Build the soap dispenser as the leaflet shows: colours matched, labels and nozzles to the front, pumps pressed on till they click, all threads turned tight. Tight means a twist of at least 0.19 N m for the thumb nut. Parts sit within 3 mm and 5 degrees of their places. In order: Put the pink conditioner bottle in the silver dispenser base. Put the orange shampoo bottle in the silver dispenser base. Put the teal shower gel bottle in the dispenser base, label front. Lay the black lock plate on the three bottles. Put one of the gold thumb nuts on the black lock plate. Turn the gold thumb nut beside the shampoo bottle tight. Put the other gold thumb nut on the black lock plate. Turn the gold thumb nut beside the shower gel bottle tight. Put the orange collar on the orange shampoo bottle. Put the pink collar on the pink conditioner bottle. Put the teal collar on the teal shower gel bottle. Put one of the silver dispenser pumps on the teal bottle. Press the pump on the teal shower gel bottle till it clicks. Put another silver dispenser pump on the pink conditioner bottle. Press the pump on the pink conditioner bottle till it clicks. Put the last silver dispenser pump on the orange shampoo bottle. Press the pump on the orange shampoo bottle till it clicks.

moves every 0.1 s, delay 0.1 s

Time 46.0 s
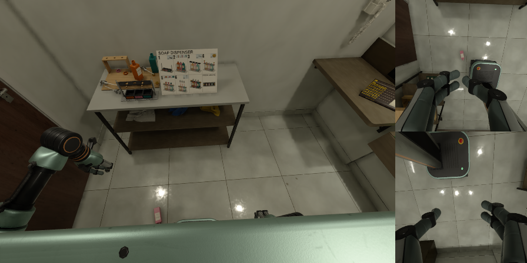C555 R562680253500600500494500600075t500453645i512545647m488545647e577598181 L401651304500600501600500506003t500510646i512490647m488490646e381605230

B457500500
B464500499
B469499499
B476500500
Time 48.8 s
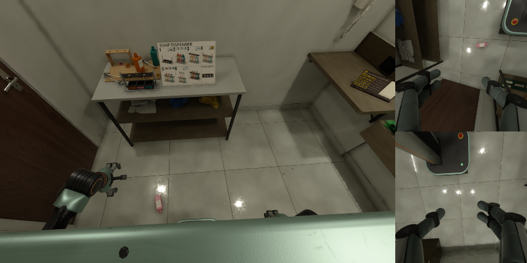C555 R572680253500600500494500600060t500461645i512538646m488538646e601591186 L406670300487593535503536407076t500547646i512454647m488454647e395610203

L504515497503533517500
L504514497503532517500
L504515497503532519500
L504515496503531520500
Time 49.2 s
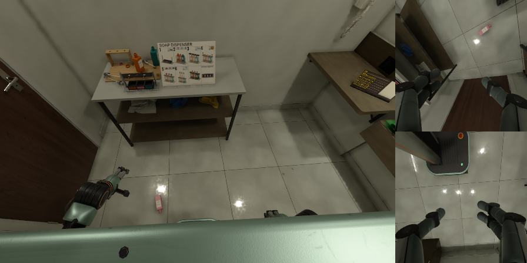C555 R572680253500600500494500600060t500461645i512538646m488538646e601591186 L407676299484587546452534419076t500547646i512454647m488454647e404612196

L504515496502530520500
L504515497502530521500
L504515497502528520500
L504514497502527519500
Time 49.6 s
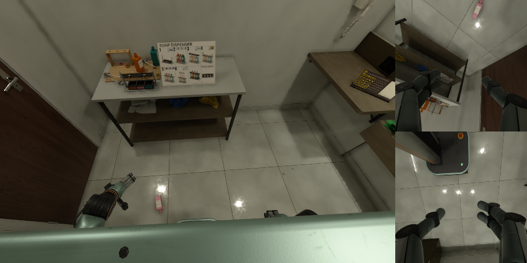C555 R572680253500600500494500600060t500461645i512538646m488538646e601591186 L409683298481581556416516449076t500547646i512454647m488454647e412612190

L502510498502521515500
L501506499501513510500
L500503499500506504500
L500501500500502501500
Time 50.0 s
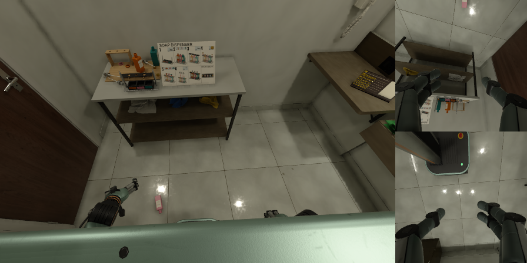C555 R572680253500600500494500600060t500461645i512538646m488538646e601591186 L410686297482576562404500472076t500547646i512454647m488454647e417612188

L500500500
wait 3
R500500501 L499500501
hold
R500500501
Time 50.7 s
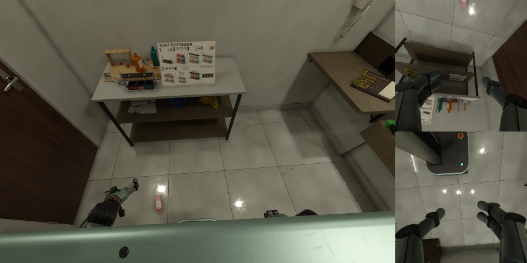C555 R572680253500600500494500600060t500461645i512538646m488538646e601591186 L410686297482576562404500473076t500547646i512454647m488454647e417612188

L500500501
hold
hold
R500500501 L500501500
R500502501 L500503500
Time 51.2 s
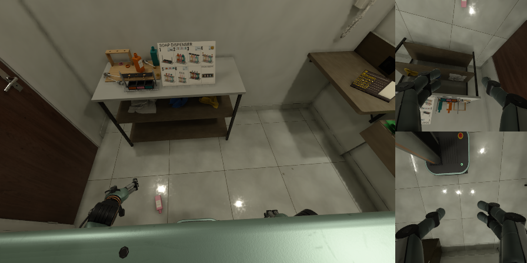C555 R572680254500600500494500600060t500461645i512538646m488538646e601591187 L410687298482576562404500473076t500547646i512454647m488454647e417612188

R500506500e500506500 L500506500e500506500
R500510500e502510500 L500510500e499511499
R500513500e502514500 L500513500e499515499
R499515500e501516500 L500515500e499517499
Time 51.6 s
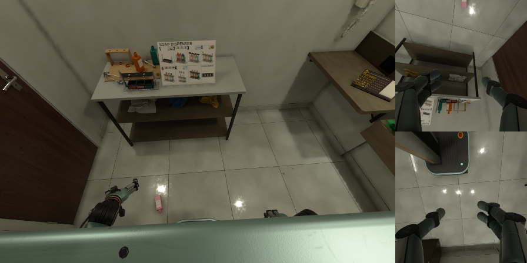C555 R572681254500600500494500600060t500461645i512538646m488538646e601591187 L410687298482576562404500473076t500547646i512454647m488454647e417612188

R500519500e500520500 L499519500e499520500
R500523500e498523499 L499523500e500522500
R500525500e496525499 L500526500e502523501
R499527500e494526498 L500527500e503524501
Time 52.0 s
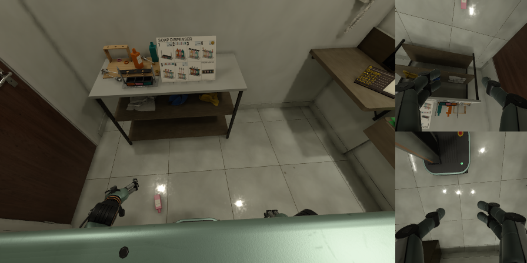C555 R572681254500600500494500600060t500461645i512538646m488538646e600591187 L409687297482576562404500473076t500547646i512454647m488454647e417612188

R500525500e497524499 L500524500e502523501
R500522500e500522500 L500522501e501522500
R500520500e501521501 L500520501e500522500
R500520500e501521500 L500520500e500521500
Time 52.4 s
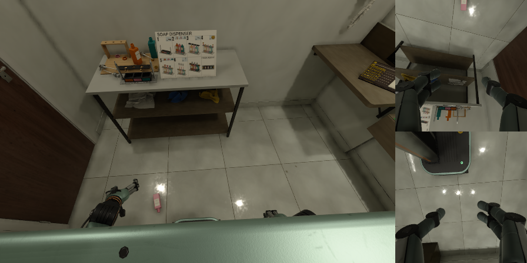C555 R572682254500600500494500600060t500461645i512538646m488538646e599592186 L410688298482576562404500473076t500547646i512454647m488454647e418613188

R500522500e500522500 L500522500e500522500
R500522500e500522500 L500522500e501522500
R500521500e500522500 L500521500e500522500
R500521500e500522500 L500521500e500521500
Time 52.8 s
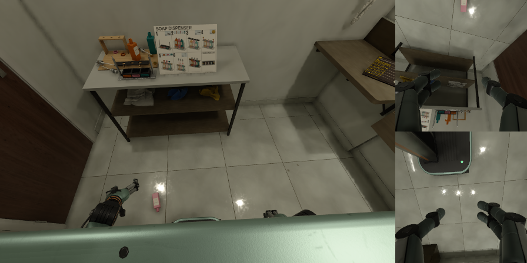C555 R572682254500600500494500600060t500461645i512538646m488538646e599592186 L410688298482576562404500473076t500547646i512454647m488454647e418613188

R500521500e500522500 L500521500e500521500
R500520500e500521500 L500521500e500521500
R500519501e501521500 L500520500e500521500
R500520500e501521500 L500521500e500521500
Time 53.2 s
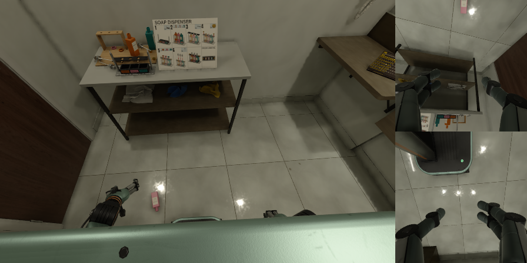C555 R572682254500600500494500600060t500461645i512538646m488538646e599592186 L410688298482576562404500473076t500547646i512454647m488454647e418613188

R500520500e501521500 L500520500e500521500
R500520500e500521500 L500520500e500521500
R500520500e500521500 L500520500e500521500
R499521500e500521500 L499520500e500521500
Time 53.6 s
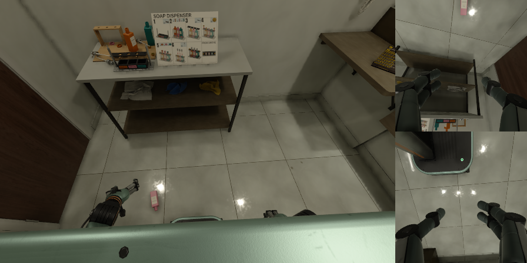C555 R572682254500600500494500600060t500461645i512538646m488538646e599592186 L410688297482576562404500473076t500547646i512454647m488454647e418613188

R500522500e499523500 L499522500e500522500
R500522500e499523500 L500522500e500522500
R500522501e500522500 L500522500e501523500
R500520501e501521500 L500520501e500521500
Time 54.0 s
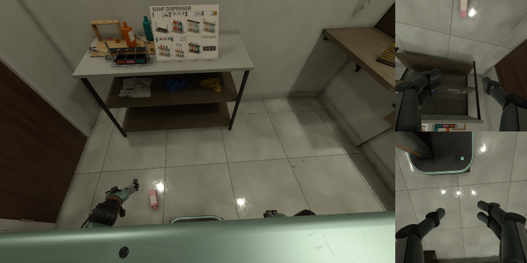C555 R572682254500600500494500600060t500461645i512538646m488538646e599592186 L409689297482576562404500473076t500547646i512454647m488454647e417613188

R500520500e501520500 L500520500e500521500
R500521500e499522500 L500522500e500522500
R500521500e500522500 L500521500e500522500
R500521500e500522500 L500521500e500522500
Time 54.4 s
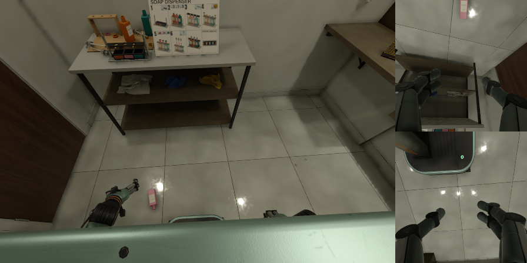C555 R572682254500600500494500600060t500461645i512538646m488538646e599592186 L410688297482576562404500473076t500547646i512454647m488454647e417613188

R500520500e501521500 L500520500e500522500
R500521500e500521500 L500521500e500522500
R500521500e500522500 L500521500e500522500
R500521500e500522500 L500521500e500522500
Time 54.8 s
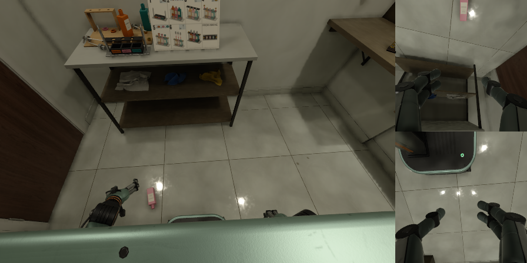C555 R572682254500600500494500600060t500461645i512538646m488538646e599592186 L410688297482576562404500473076t500547646i512454647m488454647e417613188

R499521500e500522500 L500522500e500522500
R500522500e500523500 L500523500e500523500
R500522500e499523500 L500523501e500523500
R500521500e501522500 L500521501e500522500
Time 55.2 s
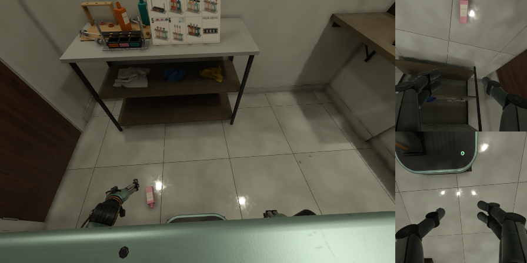C555 R572682254500600500494500600060t500461645i512538646m488538646e599592186 L410688297482576562404500473076t500547646i512454647m488454647e417613188

R500522500e500522500 L500521500e500522500
R500521500e500521500 L499521500e499521499
R500521500e500521500 L499521500e500521500
R500519501e502520501 L500519500e499521499
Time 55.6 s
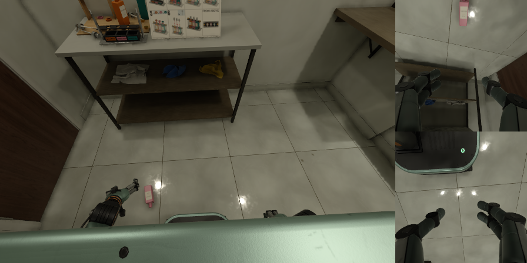C555 R572682254500600500494500600060t500461645i512538646m488538646e599592186 L410688297482576562404500473076t500547646i512454647m488454647e417613188

R500516501e506518502 L500516500e498520498
R500512500e506514502 L500512500e498516498
R500508500e503509501 L500509500e499511499
R500505500e500506500 L500506500e500506500
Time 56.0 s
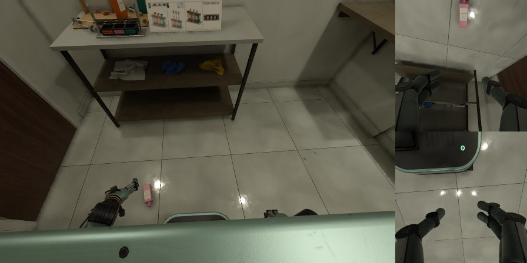C555 R572680254500600500495500600060t500461645i512538646m488538646e601591187 L409687297482576562404500472076t500547646i512454647m488454647e417612188

hold
hold
hold
hold
R500503500 L500502500
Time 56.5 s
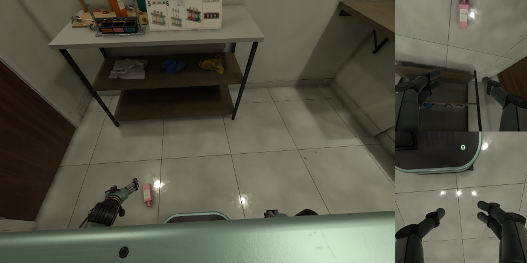C555 R572680254500600500494500600060t500461645i512538646m488538646e601591187 L410687297482576562404500473076t500547646i512454647m488454647e417612188

R500506500e499507500 L500506500e500506500
R500510500e501511500 L500511500e500512500
R500514500e502515501 L500514500e499516499
R500517500e501518500 L500517500e500518499
